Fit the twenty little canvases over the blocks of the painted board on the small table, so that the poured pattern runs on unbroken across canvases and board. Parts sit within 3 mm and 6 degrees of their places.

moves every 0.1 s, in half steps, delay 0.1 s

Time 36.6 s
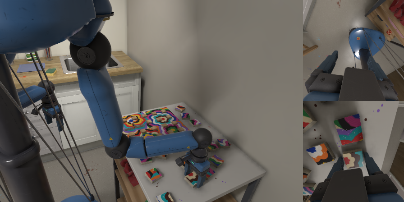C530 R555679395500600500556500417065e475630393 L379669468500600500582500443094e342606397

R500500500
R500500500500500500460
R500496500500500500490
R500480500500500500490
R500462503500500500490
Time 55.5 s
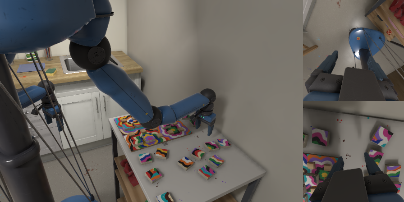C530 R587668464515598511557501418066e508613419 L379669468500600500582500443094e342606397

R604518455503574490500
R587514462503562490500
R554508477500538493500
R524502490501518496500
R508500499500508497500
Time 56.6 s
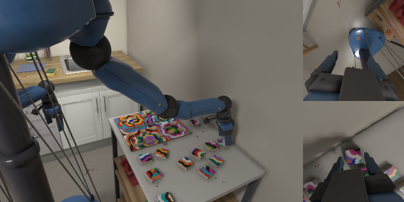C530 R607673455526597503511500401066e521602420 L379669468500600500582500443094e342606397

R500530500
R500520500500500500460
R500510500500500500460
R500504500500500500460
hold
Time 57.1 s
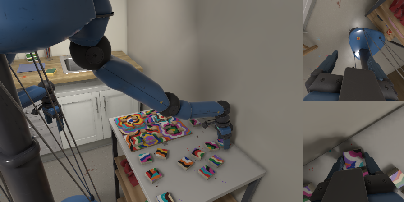C530 R607679455526597503511500401056e522600421 L379669468500600500582500443094e342606397

R500498500500500500460
R500498500500500500490
R500496500500500500490
R500480500500500500490
R497462500
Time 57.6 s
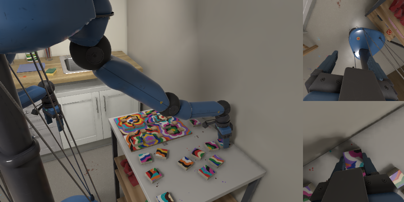C530 R607677455526597503511500401053e522601421 L379669468500600500582500443094e342606397

R488460506500506500500
R475466517500514500500
R447476536500530500500
R419480557500546500500
R398480569500558500500
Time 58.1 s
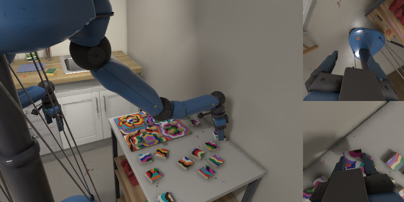C530 R596668463526597497488500401053e512608423 L379669468500600500582500443094e342606397

R388478577500564500500
R385486577499566502500
R385496577499566502500
R387502578500566500500
R389508575502564501500
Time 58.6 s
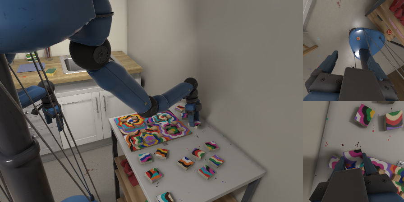C530 R561666486519596481428500430053e499610435 L379669468500600500582500443094e342606397

R400520566502558501500
R417526556500548500500
R447520536500530500500
R475510517502514501500
R491504506502506501500
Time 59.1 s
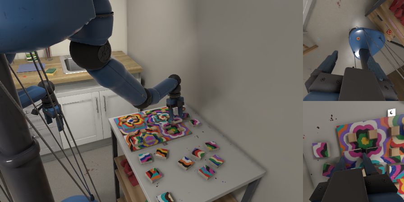C530 R546670497512596476410500455053e495607444 L379669468500600500582500443094e342606397

hold
R500500500500502500500
hold
hold
hold
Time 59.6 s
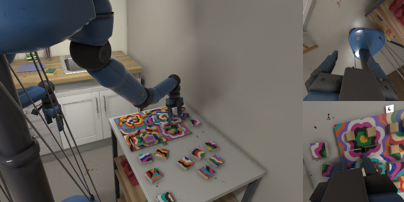C530 R545670497511597476410500457053e495606445 L379669468500600500582500443094e342606397

R500514500502500501500
R501528498
R501528498
R500520500501498498510
R500512500501498498505
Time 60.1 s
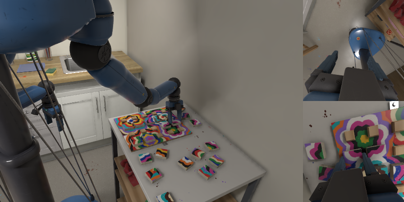C530 R545676497511597477410500457053e495606445 L379669468500600500582500443094e342606397

R500504500500500500500
hold
hold
hold
hold
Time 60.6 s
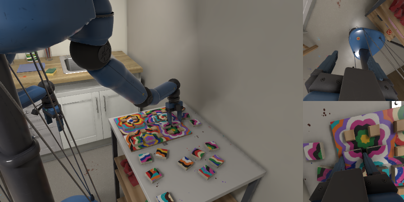C530 R546677497511597477410500457058e495606445 L379669468500600500582500443094e342606397

hold
R500476500
R501458498
R507460493502500501500
R516474482503502502508
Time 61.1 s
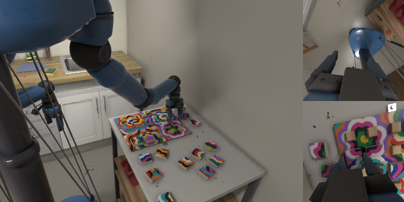C530 R546670496511597478410500456058e495607443 L379669468500600500582500443094e342606397

R538482458505504504500
R558486433508506503500
R571490418511508505500
R578492413513508507500
R580496410512508504500
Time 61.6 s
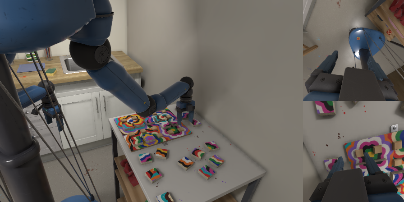C530 R562666478506599486408500462066e501611432 L379669468500600500582500443094e342606397

R580500410512508504500
R579512411512508504500
R579522414512508504500
R569526422509508504500
R560522435508508503500
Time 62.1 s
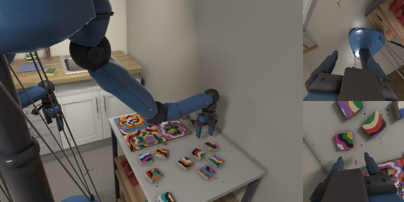C530 R585671453500600498405499470066e512610419 L379669468500600500582500443094e342606397

R537514460506504502500
R516504482
R505500494501500498500
hold
R500500500
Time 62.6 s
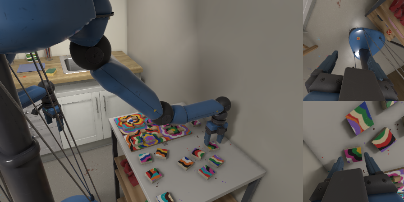C530 R589672449500600500404500471066e516608416 L379669468500600500582500443094e342606397

hold
hold
hold
R500518500
R500534500
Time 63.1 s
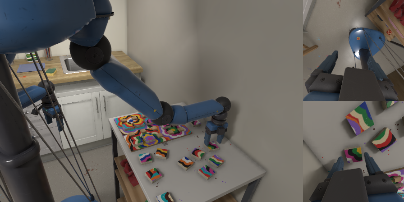C530 R589674448500600500404500471066e516608417 L379669468500600500582500443094e342606397

R500532500
R500522500500502500460
R500510500500502500460
R500502500500500500460
R500500500500498500460
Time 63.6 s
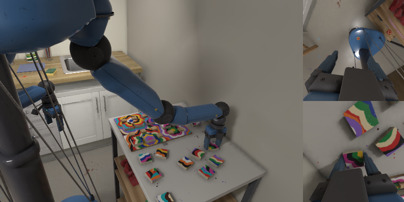C530 R589679449500600500404500472053e517607417 L379669468500600500582500443094e342606397

R498500499500500500490
R499500502500500500490
R500496500500500500490
R500478500
R498462499500498500500
